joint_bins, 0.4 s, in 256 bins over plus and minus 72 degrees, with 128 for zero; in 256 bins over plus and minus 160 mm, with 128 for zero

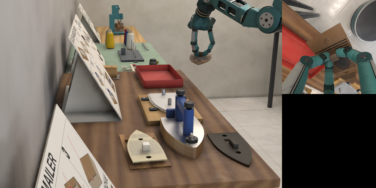R joints 40 29 84 -14 -76 -154, 467 -349 129, 5 3 -100, -41 91 0, 8, tips 0 -6 153, 22 13 151, -5 3 154. Torso joints 786. Base. Camera 556 1302 452, 8 -95 -29, -100 -9 0

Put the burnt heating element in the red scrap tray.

140 134 112 132 140 124 61 128 131 125 125 126 124 131 126 122 128 128 128 128
